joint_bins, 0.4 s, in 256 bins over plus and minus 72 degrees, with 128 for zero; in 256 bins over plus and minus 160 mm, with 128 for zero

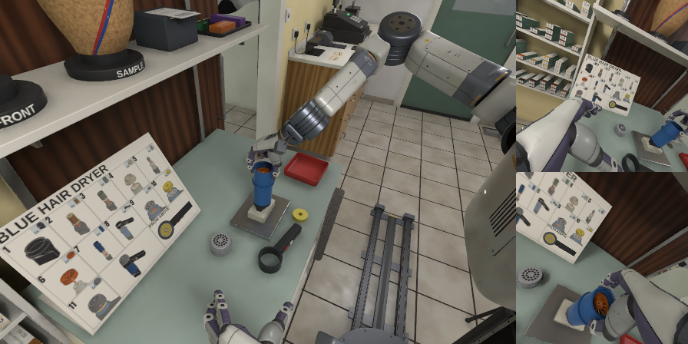R joints 106 26 -121 102 59 -62 95, 599 -95 188, 0 -1 -100, 99 -11 0, 50, tips 15 14 124, 24 79 125, 6 79 125, -10 43 57, -22 41 52. L joints -13 27 28 131 68 -65 44, 449 275 234, 30 -82 -49, -94 -34 0, 96, tips 15 12 123, 21 -106 124, 4 -106 125, -13 -107 122, -28 -104 102. Torso joints 799. Base. Camera 364 458 688, 32 -70 -64, -90 -44 3

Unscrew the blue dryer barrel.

130 138 123 122 159 170 46 92 126 119 134 128 133 130 128 132 131 128 128 128 128 129 127 128 128 128 128 128 128 128 255 128 128 128 128 128 128 128 128 128 128 128 128 128 128 128 128 128 128 128
